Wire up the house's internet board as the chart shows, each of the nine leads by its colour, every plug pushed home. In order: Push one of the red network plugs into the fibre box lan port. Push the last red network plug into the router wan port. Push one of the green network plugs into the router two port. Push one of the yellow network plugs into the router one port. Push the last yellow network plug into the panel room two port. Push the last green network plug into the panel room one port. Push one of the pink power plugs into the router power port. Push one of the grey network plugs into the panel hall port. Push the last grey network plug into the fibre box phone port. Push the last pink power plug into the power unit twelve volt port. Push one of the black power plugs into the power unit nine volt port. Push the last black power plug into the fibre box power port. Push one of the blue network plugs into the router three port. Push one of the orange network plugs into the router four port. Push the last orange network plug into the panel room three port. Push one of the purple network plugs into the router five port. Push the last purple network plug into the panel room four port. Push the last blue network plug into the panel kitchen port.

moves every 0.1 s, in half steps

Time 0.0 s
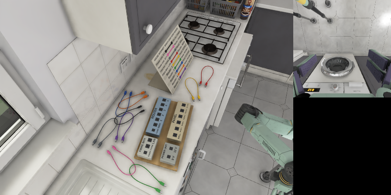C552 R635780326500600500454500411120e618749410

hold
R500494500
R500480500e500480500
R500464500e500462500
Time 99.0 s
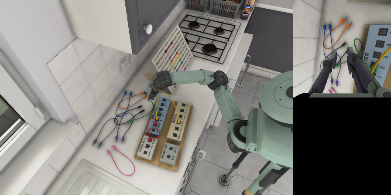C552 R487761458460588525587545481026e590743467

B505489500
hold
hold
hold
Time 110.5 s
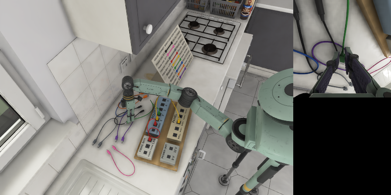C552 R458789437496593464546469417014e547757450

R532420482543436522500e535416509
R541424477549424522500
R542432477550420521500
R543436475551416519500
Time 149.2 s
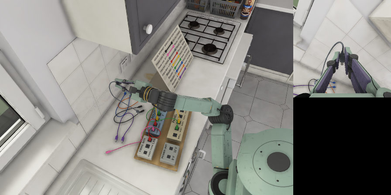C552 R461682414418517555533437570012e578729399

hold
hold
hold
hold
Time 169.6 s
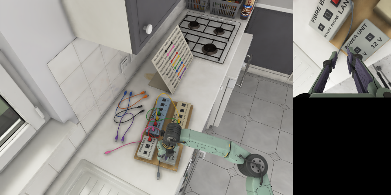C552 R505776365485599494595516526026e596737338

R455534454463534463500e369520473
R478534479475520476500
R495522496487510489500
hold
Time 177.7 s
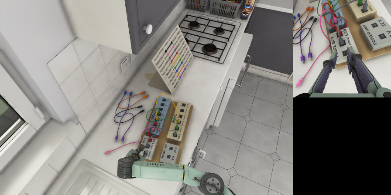C552 R479776373522576562581521445026e554741320

B519504500
B533508500
B545511500
B554512500
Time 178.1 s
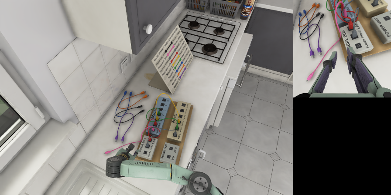C552 R464776375522575562581521445026e542741322

B559513500
B561514500
B560514500
B557513500
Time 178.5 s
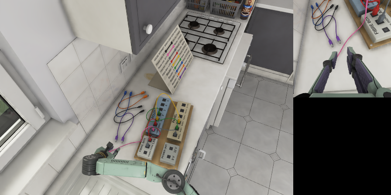C552 R438776378523575562581521445026e515741324

B548511500
B538509500
B526506500
B512503500
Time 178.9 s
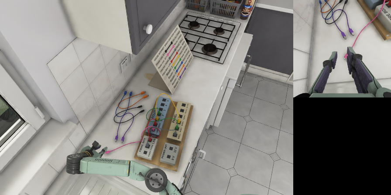C552 R422776379523575562581520445026e498741326

hold
hold
hold
hold
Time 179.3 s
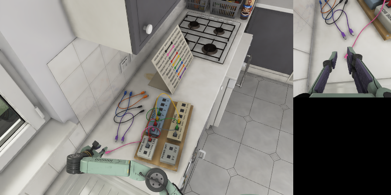C552 R423776379523575562581521445026e498741326

hold
hold
hold
hold
R505500504491506507500
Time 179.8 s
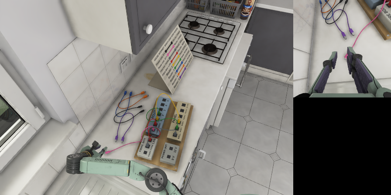C552 R423776379523575562581521445026e498741326

R510502508481514517500
R518504515469524527500
R522506516459532536500
R527508520453536540500
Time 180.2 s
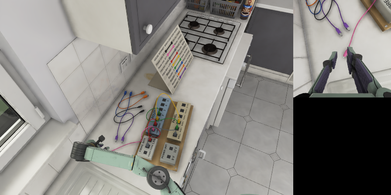C552 R426777382516590541567521429026e500742329

R528510521451538540500
R527514520452538538500
R519518518455534535500
R512522513465524526500
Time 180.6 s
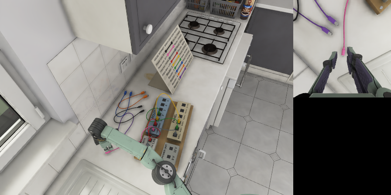C552 R431780386495600506540508409026e507745335

R507524509475516516500
R501516503486508508500
hold
hold
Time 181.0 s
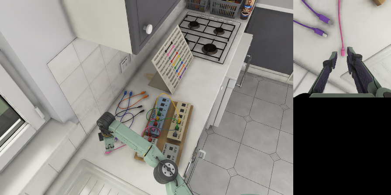C552 R432783387487599495532499405026e508748337

R500500500
R500504500
R498514499
R497528497
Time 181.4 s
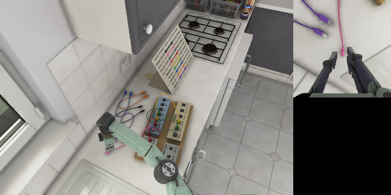C552 R432784387487599495532500405026e509749337

R494542493
R491548495
R494542498
R496532499
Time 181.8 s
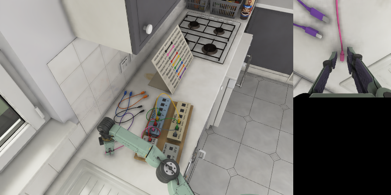C552 R431793386487599495533500405026e511754340

R498516499
hold
R500502500500502500474
hold
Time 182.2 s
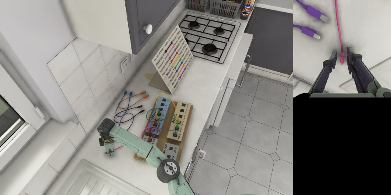C552 R430795385487599495532500405025e512755340

hold
hold
hold
hold
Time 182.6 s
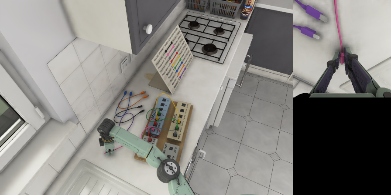C552 R430795385487599495532500405012e512755340

hold
hold
hold
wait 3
R502500501
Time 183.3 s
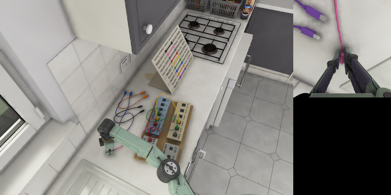C552 R430795385487599495532500405011e512755340

hold
hold
hold
R503474497512490502500
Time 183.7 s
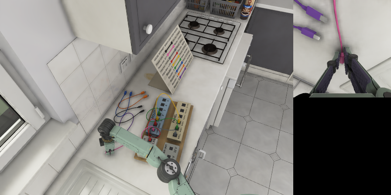C552 R431795386487599496532500405011e512755340

R511442493526478505500
R525406490542458507500
R537390486556442505500
R545388482566436505500
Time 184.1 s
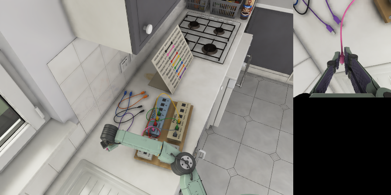C552 R436775383479595525560532427011e529746345

R552390481571432505500e628454511
R553400479570430502500
R547416481565436503500
R536444483552448502500
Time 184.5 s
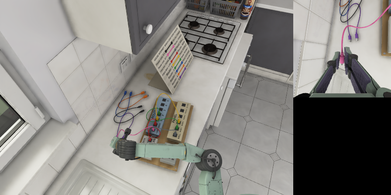C552 R447755379458573554581557485011e556739345

R524470487536464500500
R509490493519482501500
R503498499506494500500
hold
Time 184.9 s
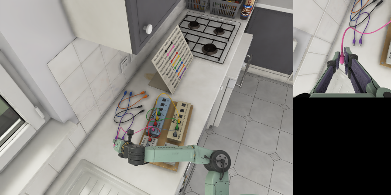C552 R449753378451566557582558502011e565740345

hold
B499499500
B494496500
R500500500 B485489500
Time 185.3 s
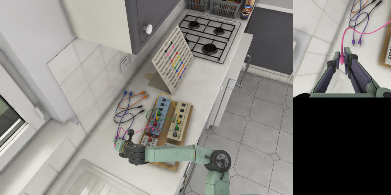C552 R451753378452567557582558502011e566740345

B474481500
B465474500
B458469499
B451464499
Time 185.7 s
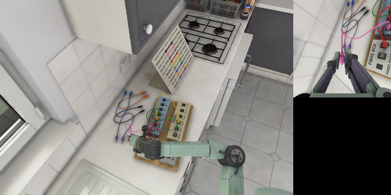C552 R469753384452567557582558502011e582740350

B448462500
B448462500
B450463500
B453466500
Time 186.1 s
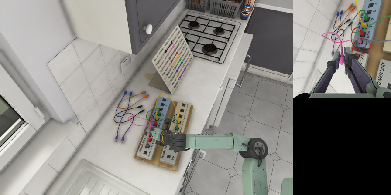C552 R496753392451567557582558502011e608740358

B460471500
B469477499
B478484500
B489492500
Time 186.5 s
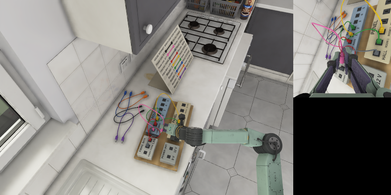C552 R511753397451567557581558502011e625740364

hold
hold
hold
hold
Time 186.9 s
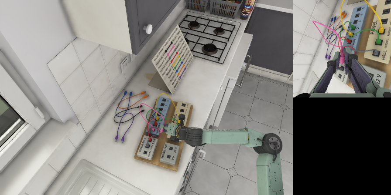C552 R510753397452567557582558502011e626740364

hold
hold
hold
hold
R508500495515488501500
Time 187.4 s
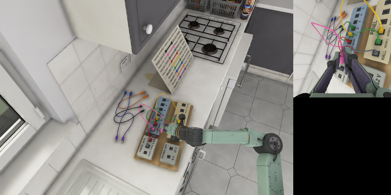C552 R510753397452567557582558502011e626740364

R517504487530472500500
R527518478548454498500
R531534469560440499500
R531550462568436500500
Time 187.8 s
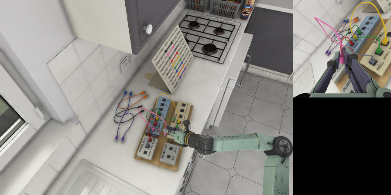C552 R515756393435549558575550543011e643749362

R532560460573434499500e619596465
R530568460573436499500e608594455
R526570463568440501500e591580450
R517562472554454505500
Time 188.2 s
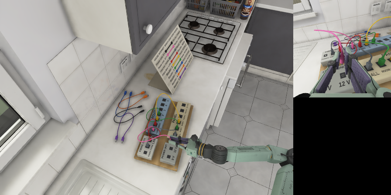C552 R521770384412522541544513589011e665768354

R510546484535470504500
R505528493516486502500
R503510499506496500500
hold
